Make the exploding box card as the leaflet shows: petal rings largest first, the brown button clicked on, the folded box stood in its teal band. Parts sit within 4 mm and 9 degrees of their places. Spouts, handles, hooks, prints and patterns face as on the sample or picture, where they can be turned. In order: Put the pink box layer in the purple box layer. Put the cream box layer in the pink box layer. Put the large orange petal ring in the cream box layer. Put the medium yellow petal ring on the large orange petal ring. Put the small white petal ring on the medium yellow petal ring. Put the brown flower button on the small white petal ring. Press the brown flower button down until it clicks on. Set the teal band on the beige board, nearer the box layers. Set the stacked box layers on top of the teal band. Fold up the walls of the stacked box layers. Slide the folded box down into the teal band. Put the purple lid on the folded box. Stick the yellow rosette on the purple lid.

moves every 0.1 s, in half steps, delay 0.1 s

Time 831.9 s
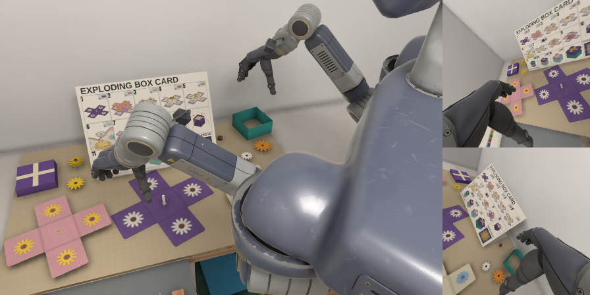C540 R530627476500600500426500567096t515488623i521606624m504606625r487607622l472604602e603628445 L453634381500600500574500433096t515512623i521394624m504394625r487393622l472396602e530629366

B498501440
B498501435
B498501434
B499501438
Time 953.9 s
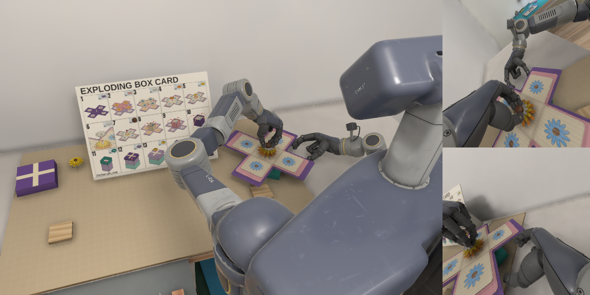C540 R570693475416550481479500598068t515506624i524588625m506588625r490540566l478539560e624693385 L541678468500600500407500463012t515468624i524441625m505441625r490457556l478458551e484631392

R484446494
R491436496e523490523 Lm501506498
R486438495e523488525
R477446492i500502500e517490522
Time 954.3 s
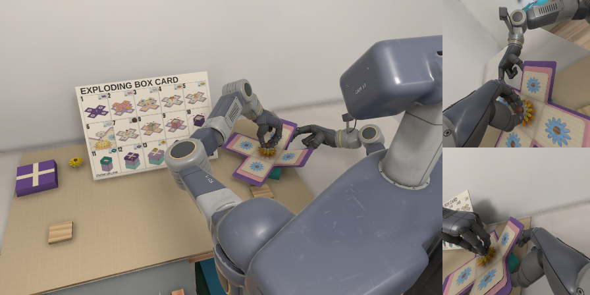C540 R566682474416550481479500598067t514506624i523587625m506588625r490540566l478539560e625692388 L541677468500600500407501463012t515468624i524442625m506441625r490457556l478458551e484632392

R466454489t502499500e508494521
R459466488e503496518
R458476489501500502500t504500501i501500501e500498515
R462484490i502499501 L501504498
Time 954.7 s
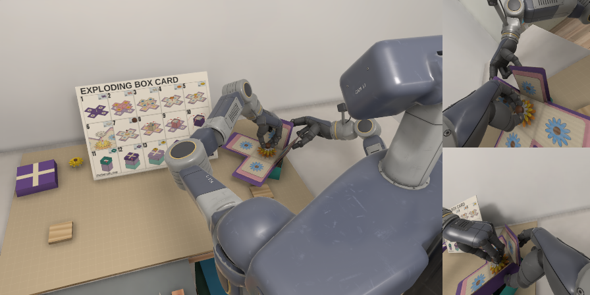C540 R559674473416550482479500598069t514505624i523590625m506588625r490540566l478539560e627690392 L541678468500600500407500463012t515468624i524441625m506441625r490457556l478458551e484632392

R471488491
R484494494t502502500i501500500m500499500
Rt500505500i500499500m500498500l500500499
R513498501t500501500m500499500l500500499
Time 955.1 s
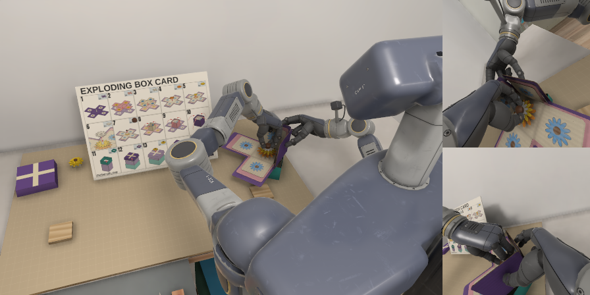C540 R554672472415550482479500598069t515505625i524590626m506588625r490540566l478539560e627690394 L541678469500600500407500463012t515468624i524441625m506441625r490457556l478458551e484632392

R530498504t500498500i500501500m500502500l500500501
R550498509t500497500l500500501
R564498514
R568498512
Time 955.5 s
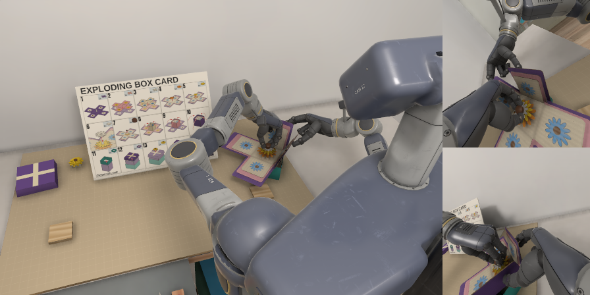C540 R560672473415550482479500598072t515503625i524591626m507589625r490540566l478539560e628690393 L541678469500600500407500463012t515468624i524441625m506441625r490457556l478458551e484632392

R563498512
R546496508
R530498504
R515498500
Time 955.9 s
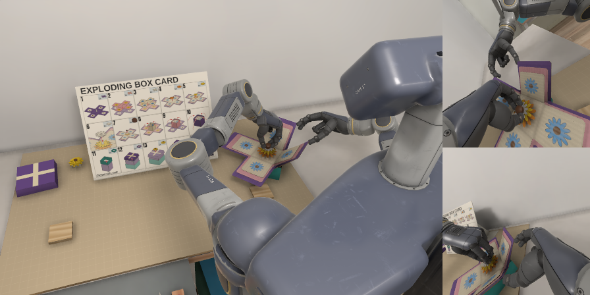C540 R574672476415550482479500598072t515503625i524591626m507589625r490540566l478539560e631689394 L542678469500600500407500463012t515468624i524441625m506441625r490457556l478458551e484632392

Rm500503500
hold
Rt500499500
Ri500501500
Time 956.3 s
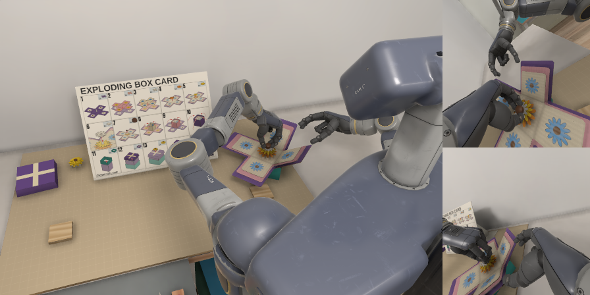C540 R575672476415550482479500598074t515503625i524591626m507592625r490540566l478539560e632688394 L541678469500600500407500463012t515468624i524441625m506441625r490457556l478458551e484632392

R499498498
L499498498
hold
hold
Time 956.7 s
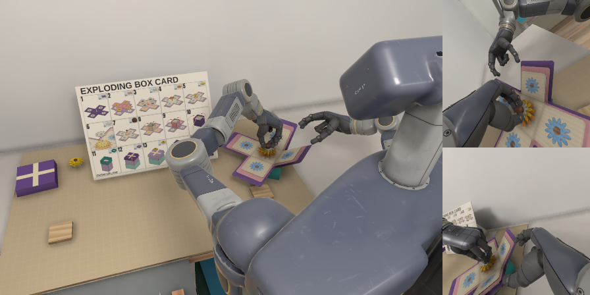C540 R575672476415550482479500598075t515502625i524592626m507592625r490540566l478539560e632688394 L541678469500600500407500463012t515468624i524441625m507441625r490457556l478458551e484632392

hold
Lt502479493m499505498
Lt501490497i499505498m500502499
L499500496t500501500i500499500m501500500
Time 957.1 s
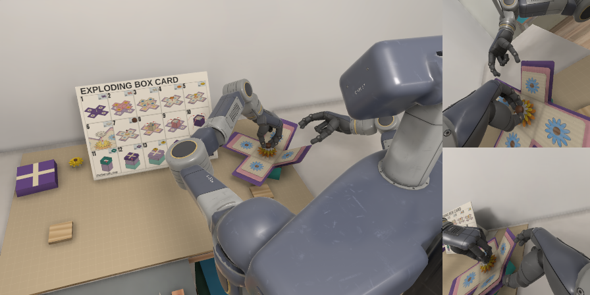C540 R575672476415550482479500598075t515502625i524592626m507592625r490540566l478539560e632688394 L542678469500600500407500463012t515468624i524441625m506441625r490457556l478458551e484632392

Lt500502500i500498500m501498500
Lt500503500i500497500m500497500
Lt500504500i500496500m500496500
Lt500506500i500492500m500492500r500502502l500501501
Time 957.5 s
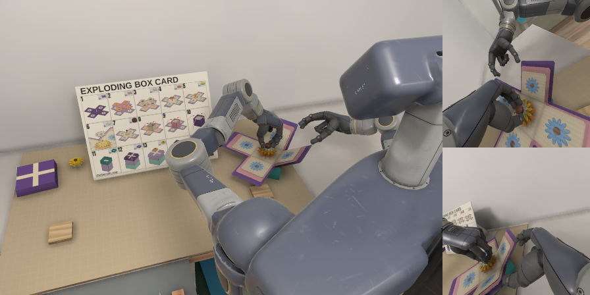C540 R575672476415550482479500598075t515502625i524592626m507592625r490540566l478539560e632688394 L542678469500600500407500463017t515471624i524438625m507438625r490457556l478458551e484632392

Li499491500m500492500r500502506l501502505
Lt500502500i499492500m499493500r500500505l500501503
Lr500500503l501501505
Rm500498500 Li500501500r500500502l501501504
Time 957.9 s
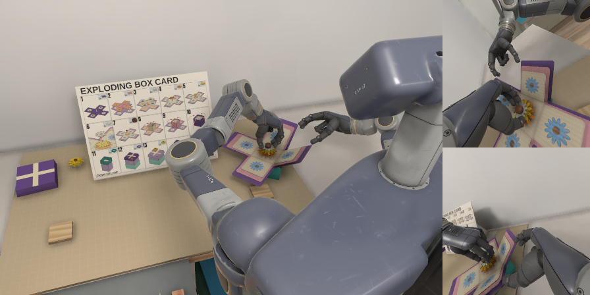C540 R575672476415550482479500598075t515502625i524592626m507592625r490540566l478539560e632688394 L541678469500600500407500463031t515475624i523429625m506430625r490459561l478460555e484632392

R498496499501498496500t500509500i500491500m500490500 Li500503500r500500502
R496490499504496491500t500511500i500489500m500488500 Lr500500502l500500502
R493484498505492482500t500510500i500490500m500488500 L499488496m500501500r500500502l500500501
R491476498506488476500t500510500i500489500m500488500 L499476496t500503500i500497500m500498500r500500502
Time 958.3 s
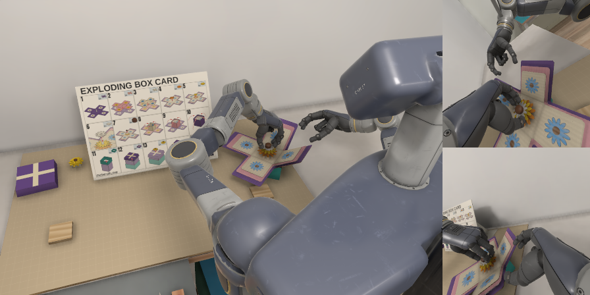C540 R575671476418554481477500597057t515511625i524583626m507582625r490540566l478539560e633687396 L542678469500600500407500463030t515475624i523431625m506429625r490459564l479461559e484632392

R489472499509486471500t500509500i500488500m500488500 L490470494495494497500t500511500i500489500m500490500
R484472496510486470500t500509500i500488500m500493500 L479474491491488496500t500519500i500481500m500483500r500501501
R471476491510488470500t500510500m500495500 L466482491488480493500r500501501
R453482488512488470500t501505499i499495499m500496499l501500499 L456490489485474490500
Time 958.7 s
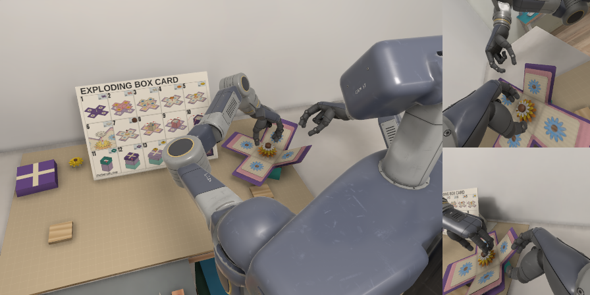C540 R573667476432570477468500595035t515520625i524570626m507569625r490540566l478539560e639680406 L540673468501600496409500459051t515485625i523420625m506419625r490459565l479461559e483630392

R438488486512488470500t500501499i499499499m500499500 L451496487482472488500
R425494483514488469500t500505499i499497499m500498500e492458560 L448496485482472488500
R420496481514488469500t501517496i499492498m499493498r500501498l500500498 L449496487482470488500e467502480
R422496480515490471500t503528491i499487496m499488495r500500497l500500497 L451496487484470488500e467504478
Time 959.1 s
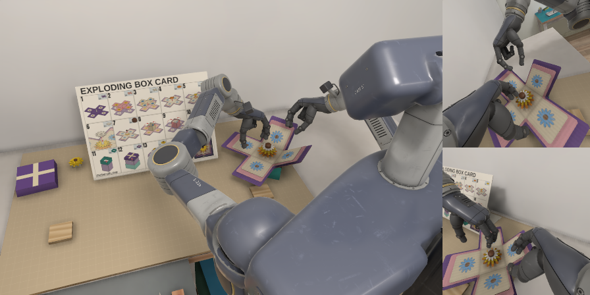C540 R559665474455587480458500591023t515528624i523565625m506566625r490540566l479539559e639672418 L528672465513598484421500439068t514495624i523412625m506412625r490460566l479461559e475631388

R426498481515490473500t500496501i501504501m500502501r500500501l500500501 L453498486486472485500e469510477
R431504482514490475500l500500502 L455500486485472483500e470514475
R451516487510494483500r500500502 L459502486485470483500e472518474
R475528490506498490500 L462504490488470485500e474520474
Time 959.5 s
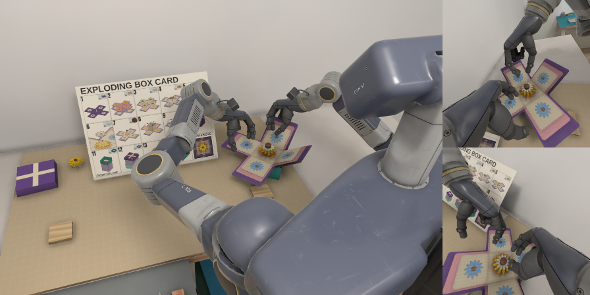C540 R544666471475596486452500587020t515531623i524565625m506565625r490540566l479539559e632662431 L519671463528593477436500423068t514495624i523412625m506412625r490460566l479461559e468633382

R493526496 L468508490489472482500e476520473
R499514496 L473508491489472482500
R501506498 L477512492491470482500
L478512494493470481500
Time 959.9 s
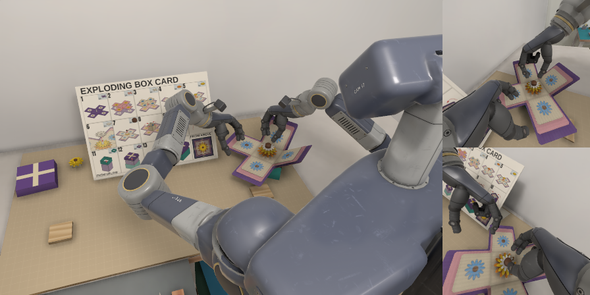C540 R543671470478597488451500587024t515527624i524567625m506566625r490540566l478539560e630663431 L513673461545586477455500411068t514495624i523412625m506412625r490460566l479461559e462637375

L477514492492472479500
L477514492494472479500
L479514491495470481500
L478514489497470480500
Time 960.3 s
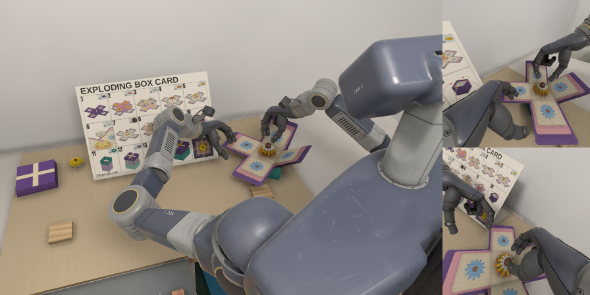C540 R543671470478597487451500587025t515527624i524567625m506566625r490540566l478539560e630664431 L508676460562577485476500403068t514495624i523412625m506412625r490460566l479461559e458645368

L478514489497472480500e486530458
L479514491498472478500e489530460
L481518491500472479500
L483524490500470479500
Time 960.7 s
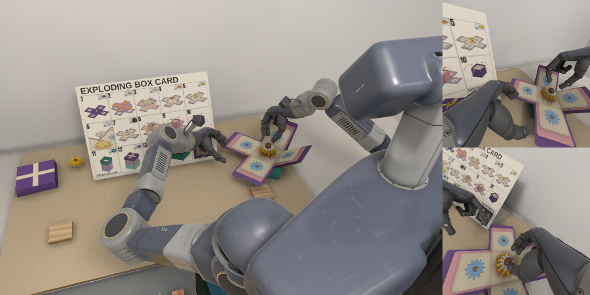C540 R543671470478597488451500587025t515527624i524567625m506566625r490540566l478539560e630664431 L504679459575566499498500400068t514495624i523412625m506412625r490460566l479461559e454652358

L487534491500472479500
L494546493503474481500
L501550496503480487500
L503546497502486491500
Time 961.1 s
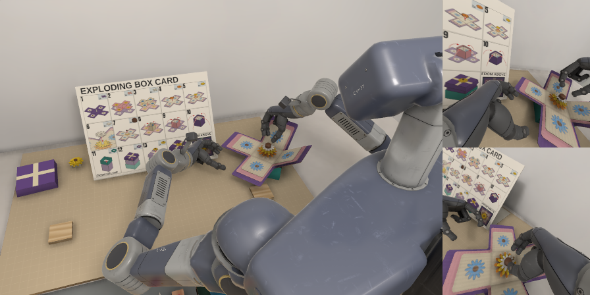C540 R543671470478597488451500587025t515527624i524567625m506566625r490540566l478539560e630664431 L502687459583554516519500402068t514495624i523412625m506412625r490460566l479461559e456663348

L504532499502492493500
L501518498501494498500
L501506498
L501500498500500500500
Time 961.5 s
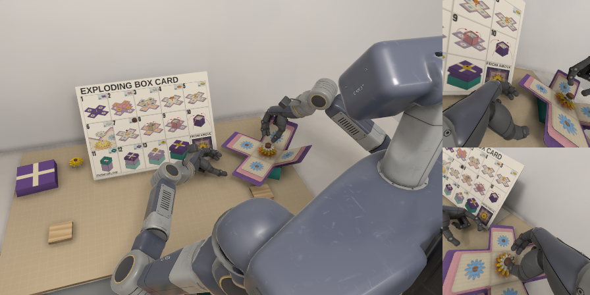C540 R543671470478597488451500587025t515527624i524567625m506566625r490540566l478539560e630664431 L502693459584550521525500403068t514495624i523412625m506412625r490460566l479461559e460669344

L501500498
hold
hold
hold
